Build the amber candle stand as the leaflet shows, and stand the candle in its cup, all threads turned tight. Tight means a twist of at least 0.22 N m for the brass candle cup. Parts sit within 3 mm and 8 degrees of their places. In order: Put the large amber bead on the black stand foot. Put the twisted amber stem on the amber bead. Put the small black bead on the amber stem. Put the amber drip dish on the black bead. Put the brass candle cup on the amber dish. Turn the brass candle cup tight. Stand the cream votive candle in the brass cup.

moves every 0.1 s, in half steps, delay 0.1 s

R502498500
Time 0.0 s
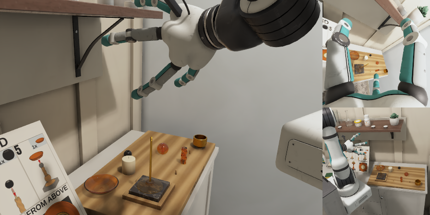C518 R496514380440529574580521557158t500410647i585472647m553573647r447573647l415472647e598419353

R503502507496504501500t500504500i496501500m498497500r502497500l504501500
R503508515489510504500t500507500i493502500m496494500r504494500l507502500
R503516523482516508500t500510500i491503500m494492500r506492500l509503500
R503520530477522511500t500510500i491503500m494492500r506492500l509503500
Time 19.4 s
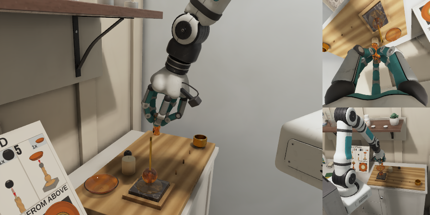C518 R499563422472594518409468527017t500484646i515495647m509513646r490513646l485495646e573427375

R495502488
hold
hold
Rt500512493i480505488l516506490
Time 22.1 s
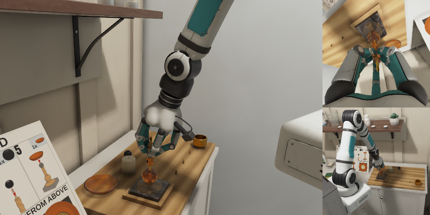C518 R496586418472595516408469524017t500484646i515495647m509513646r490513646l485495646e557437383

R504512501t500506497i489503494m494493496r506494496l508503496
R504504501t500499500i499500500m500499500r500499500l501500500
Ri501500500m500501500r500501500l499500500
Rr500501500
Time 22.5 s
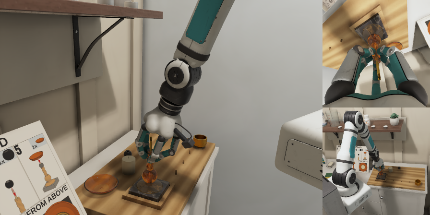C518 R496589418472594517408468524018t500483646i515495647m510513647r489514646l484494647e555439384

Rt500500499i500500499m500501499r500501499l499500499
Rt500499499i501500499m501501499
Rt500495500i505498500m503504500r497504500l495498500
Rt500492500i510496499m505507500r495507500l492498500
Rt500494501i508497500m504505500r496506500l493498500
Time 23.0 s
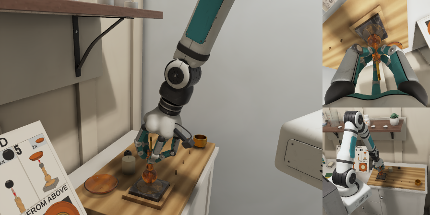C518 R496589418472594517408468524026t500479646i519494647m512517646r487517646l481493646e555439384

Ri504499500r499503500
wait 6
R504498501
hold
hold
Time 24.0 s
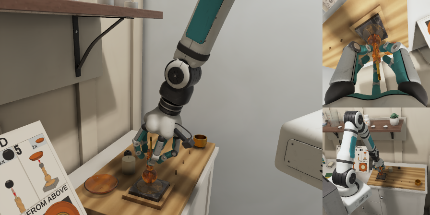C518 R496589418472594517408468524036t500474647i525492646m515521646r485521646l475492646e555439384

hold
R504480499
R506460499l501500500
R506436501499496498500
R501422504498494491500
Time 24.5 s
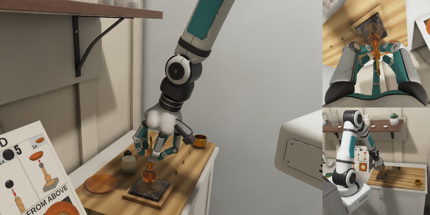C518 R497585418472594517408468524036t500474647i525492646m515521646r485521646l475492646e558437382

R493418511497492487500
R489428522497490487500
R482458543498490491500
R477490564501494496500
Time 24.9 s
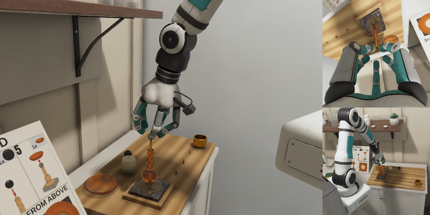C518 R495568421479597513404476518036t500474647i525492646m515521646r485521646l476492646e566431379

R473524580504496499500
R470544585506498501500
R469554587506498501500
R472558586506498501500
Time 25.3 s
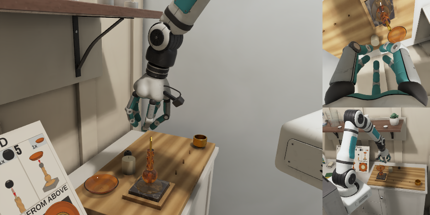C518 R488574439479597515404477515036t500474647i525492646m515521646r485521646l476492646e557441390

R474560584506498501500
R474562582506498501500
R475560578506498501500
R477558573506496501500
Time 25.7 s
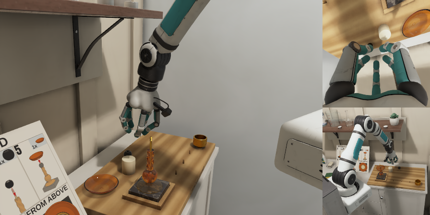C518 R482588457479596517403477512036t500474647i525492646m515521646r485521646l476492646e549456402

R483548556504494499500
R492534535502496499500
R498516516
hold
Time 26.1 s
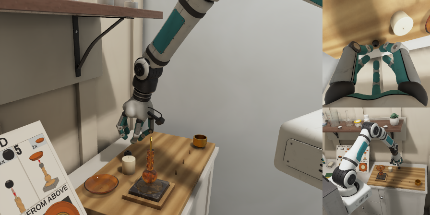C518 R478597467480596518403478509036t500474647i525492646m515521646r485521646l476492646e546465407

R502498500500500500500
hold
hold
R500510502
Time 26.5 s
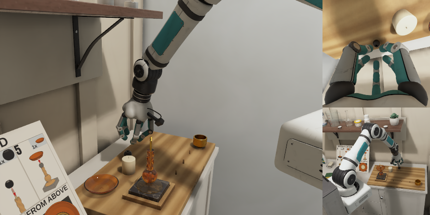C518 R478597468480596518403478509036t500474647i525492646m515521646r485521646l476492646e546466407

R497526503
R492544508
R489556510
R489556510
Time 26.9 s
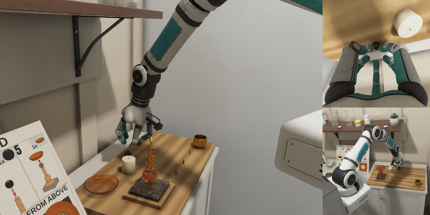C518 R477603469480596518403478509036t500474647i525492646m515521646r485521646l476492646e544471409

R492548508t500502499i499500500m499499500r500499500
R494536507t500505499i496501500m497497500r502497500l504501500
R497526503t500505500
R501512502i496501500m497496500r502497500l504502500
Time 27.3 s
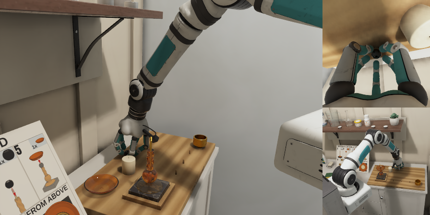C518 R474615471480596518403478509031t500477646i523493646m514519646r486520646l477492646e540482412

R502502500t500504500i496502500m498496500r502497500l504502500
Rt500498500i496501500m501500500r503496500l504502500
Ri495502500r500501500l499500500
Rt500504498i494502497m495494497r504495497l506502497
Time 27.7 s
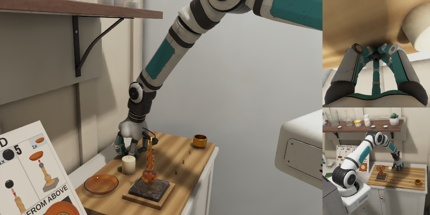C518 R474615471480596518403478509028t500479646i519494647m513518647r487518647l480493647e540482412

Rt500510496i488504493m491488493r508489493l513504493
R504498501t500514494i483506489m488484490r511484490l519506490
R504484499t500512494r511485490l518506490
R505466495
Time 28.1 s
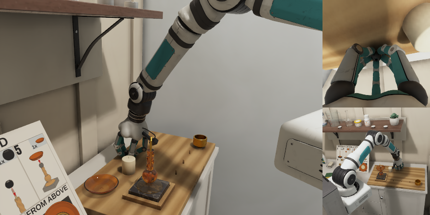C518 R474615471480596518403478509024t500481646i518494646m512516646r487517646l481494646e540482412

R510446482500498500500
R520436466500496500500
R530430450500496500500
R536428436500496500500
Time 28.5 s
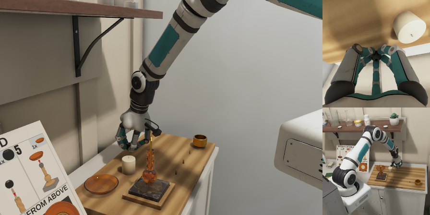C518 R478602464479596518403478507024t500481646i518494646m512516646r487517646l481494646e544468407

R536428433500496500500
R536430433500494500500
R537432431498494500500
R535432430498494500500
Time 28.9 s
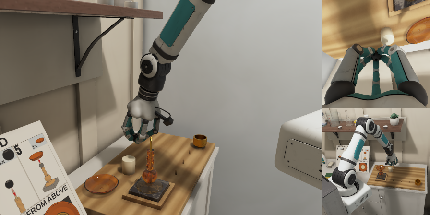C518 R484589451478596518403477503024t500481646i518494646m512516646r487517646l481494646e549454400

R535432430498492500500i485505491m489485490r512486490
R533432428498492500500
R532436423500492500500
R531444421500490498500
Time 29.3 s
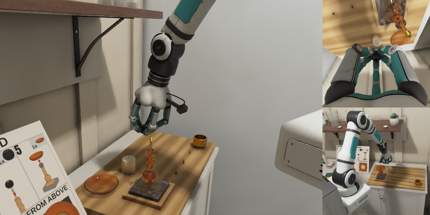C518 R491575436477596516403477498024t500481646i518494646m512516646r487517646l481494646e559439389

R526460424499488498500
R520476431498488500500
R513496452498492500500
R509506471500496500500
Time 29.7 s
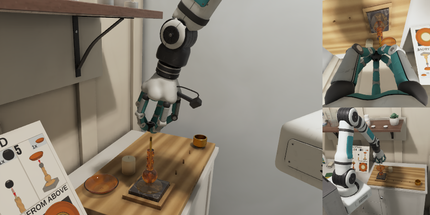C518 R496568420476596515403478490024t500481646i518494646m512516646r487517646l481494646e567430377

R505508487500498500500
hold
hold
hold
R502500500
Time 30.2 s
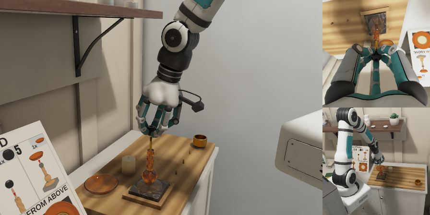C518 R497570418476596514403478489024t500481646i518494646m512516646r487517646l481494646e567430377

R502504499
R504506499
R504508499
R504508499
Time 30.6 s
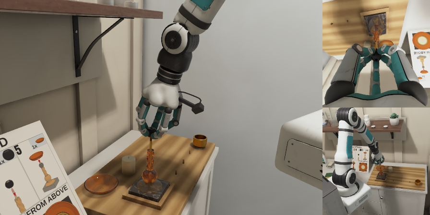C518 R497571418477596514403478489024t500481646i518494646m512516646r487517646l481494646e566430377

R502508499
R502506500
hold
hold
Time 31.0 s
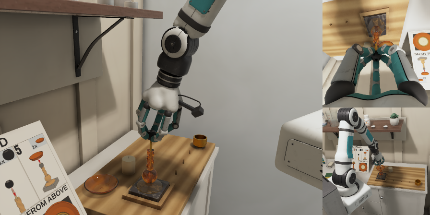C518 R496573418476596514403478489024t500481646i518494646m512516646r487517646l481494646e565431378

Ri486505492r513486490l517507490
hold
R504504499
R502518499
R502528499
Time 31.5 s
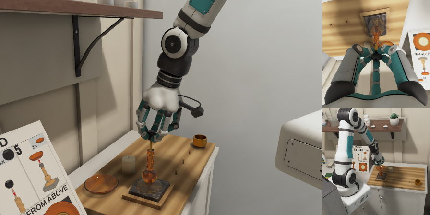C518 R497574418476596514403478489024t500482645i518494646m512516646r488518646l481494646e564432379

R502530500
R504524501
R504518501
R504510499t500506497i493503496m494492495r506493495l509503495
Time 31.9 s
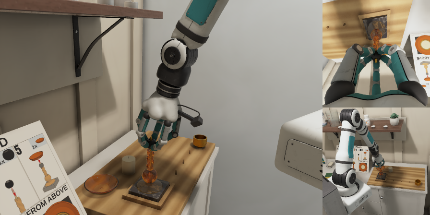C518 R497580418477596514403478489024t500482645i518494646m512516646r488518646l481494646e561435380

R502504499t500499500i499500500m500499500r500499500l501500500
Ri501500500m500501500r500501500l499500500
Rr500501500
Rt500499500m500501500l499500500
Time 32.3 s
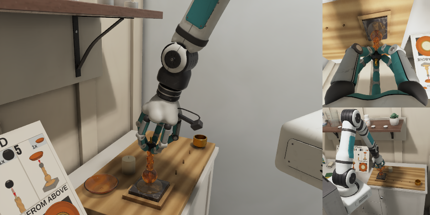C518 R497581418476596514403478489028t500480646i519494646m513518647r487519647l479494647e560435381

Ri501500500m501501500r500501500
Rt500495500i505498500m503504500r497504500l495498500
Rt500494500i508497500m504505499r496505499l494498499
Ri506498500m503504500r497503500l495498500
Rm501502500r499501500l498499500
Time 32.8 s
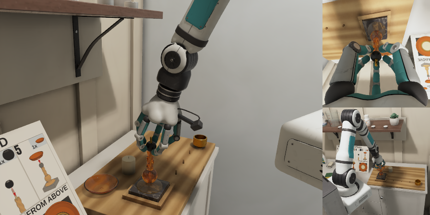C518 R497581418476596514403478489039t500474646i526492646m516522646r484523646l474492646e559435381

Rt500498500
hold
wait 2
R502480499t500495500i504499500m503504500r497503500l496498500
R503460497500498502500t500492500i508498500m505507500r495506500l492497500
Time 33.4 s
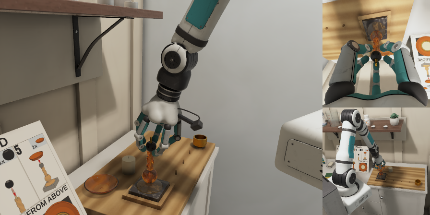C518 R497580418476596514403478489042t500471646i527491646m517523646r483524646l473491646e560435380

R498442491503494505500t500490500i510497500m506509500r494508500l490496500
R491436488505490505500t500489500i511496500m507509500r493509500l489496500
R484444488507488506500t500489500i511496500m507509500r493510500l489496500
R483458492507488506500t500489500i511496500m507509500r493510500l489497500
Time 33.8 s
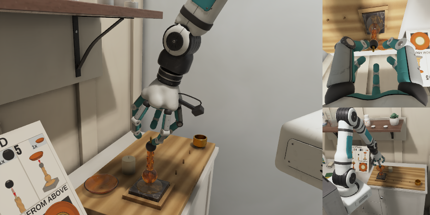C518 R494568416472595516405475482068t500457646i539487646m525534646r475534646l460487646e568429375

R477474494505486505500t500489500i511496500m507510500r493510500l489497500
R466488496505484503500t500489500i511496500m507510500r493509500l489497500
R445512499505480497500t500489500i512496500m507510500r493509500l488496500
R427536503502478492500t500490500i511497500m506509500r494508500l489496500
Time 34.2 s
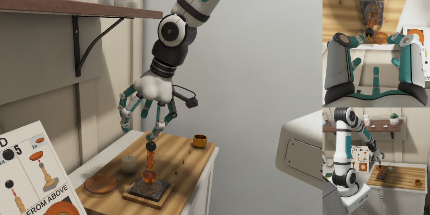C518 R486566415469594516408475470097t500443646i553482646m533545646r467545647l447483647e565430375

R418556507500480492500i507498500r496506500
R422568510500482492500m502503500
R430574510500484492500
R440576512502484492500
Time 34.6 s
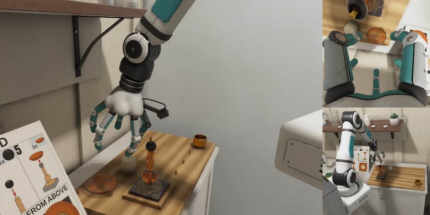C518 R470578416474596512411481458109t500437646i559481647m537551646r463550647l440480646e552440379

R458566513501486494500
R473552510499490494500
R486542509496492489500
R490540508493494484500
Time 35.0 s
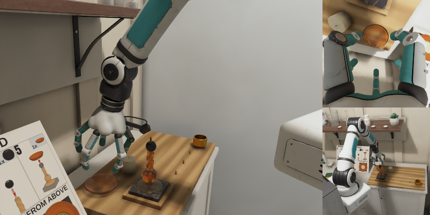C518 R461593419480598509415487450110t500437646i559481646m537551646r463551647l440480646e537457385

R493544511491494477500
R497546514489494475500
R499540512491494479500
R504528507493496486500
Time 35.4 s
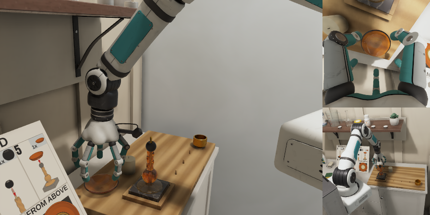C518 R460602421495600502415497447110t500437646i559481646m537551646r463551647l440480646e532467388

R505512503
hold
R502498499500500500500
R502498499
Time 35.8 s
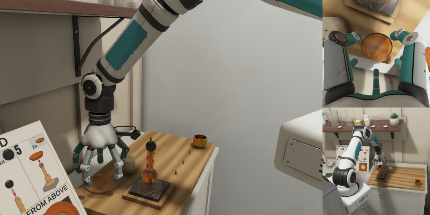C518 R461605422500600500416500446110t500437646i559481646m537551646r463551647l440480646e530473390

hold
hold
hold
R502512500
R502528499
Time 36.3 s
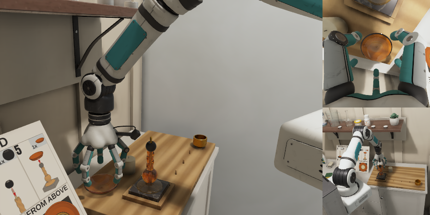C518 R461605421500600500416500446110t500437646i559481646m537551646r463551647l440480646e530473390

R502536499
R502536499t500503500i498501500m499498500r501499500l502501500
R504532501t500502500
R504528501t500505500i494502500m497495500r504495500l506502500
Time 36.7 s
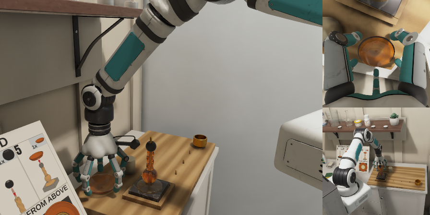C518 R461613421500600500416500446108t500438646i559481646m536550646r463550647l441481646e528479390

R502516500t500502500i499500500m499499500r501499500l501500500
R502504499t500502500i498501500m499498500r501498500l502501500
R502496499i501500500m500501500
Rt500502500i498501500m499499500r501499500l502501500
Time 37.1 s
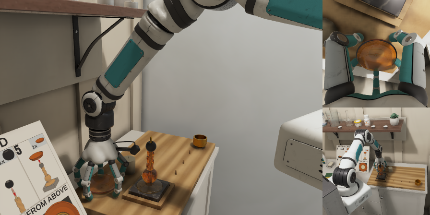C518 R461616421500600500416500446102t500441646i556482647m535548646r465548647l444482646e527482391

Rt500505500i495501500m497496500r503496500l505501500
Rl505501500
Rt500505500i495501500m497496500r503496500l505501500
Rt500505500i495502500m497496500r503496500l505502500
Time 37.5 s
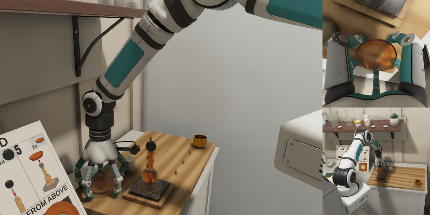C518 R461616421500600500416500446093t500446646i551483647m532544646r468544647l449483646e527481391

Rt500501500i499501500m499499500r501499500l501501500
Rt500502500i496501500m497496500r503497500l504502500
hold
Rt500504500i496502499m497495499r503496499l504501499
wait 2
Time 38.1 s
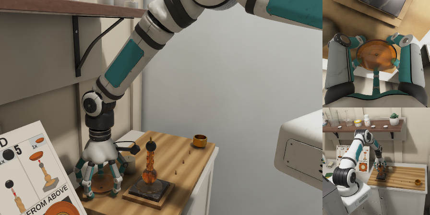C518 R461616421500600500416500446087t500448646i548484646m530542646r470542646l452484646e527481391

Ri497500500m499497500
hold
R502494500
R502480500
R501466502
R500462508501502502500
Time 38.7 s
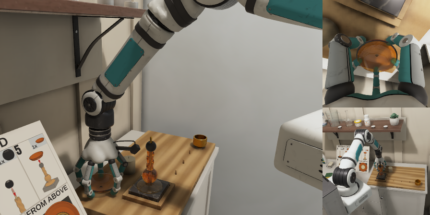C518 R461614422500600500416500446086t500449646i547484646m530541646r470541646l452485646e528479391

R499466514503502507500
R493466523507502514500m498498500r500497500l503500500
R491466531510504519500
R491470531510504519500
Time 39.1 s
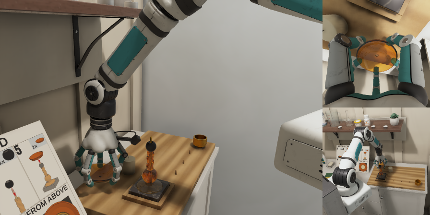C518 R459607426493600504415496447086t500449646i547484646m530541646r470541646l452485646e531473391

R494476525508504518500
R499476520510504519500
R502474517511502521500
R505472512508502516500
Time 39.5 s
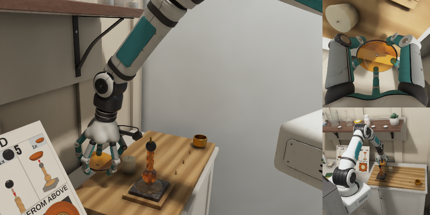C518 R457602431481598510415489449086t500449646i547484646m529541647r469541646l452484646e533468392

R510472509505502512500
R522456503503502507500
R538440497501502502500
R553424486502502500500
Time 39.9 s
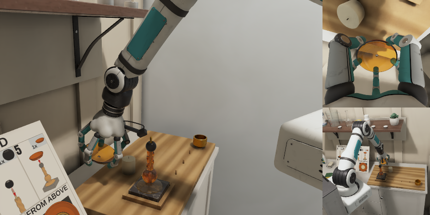C518 R460594433472595515415483449086t500449646i547484646m529541647r469541646l452484646e540457390

R563420476502502500500
R569420469m500497500r502498500
R572424466500500502500
R572426464
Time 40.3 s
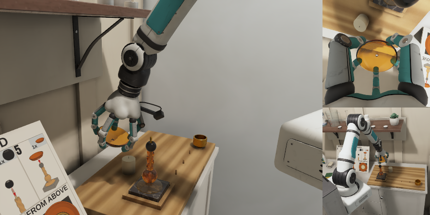C518 R471580428471594516415483450086t500449646i547484646m530541647r470541646l452484646e549445385

R572426464500500500500
R570434465500502500500
R565448470
R550468479
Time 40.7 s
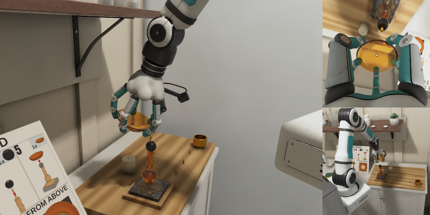C518 R486565421470594517415482451086t500449646i547484646m530541647r470541646l453484646e565431377

R534486487499500498500m498498499l502499500
R519498496494500490500
R510502500490502483500
R506504501489502479500
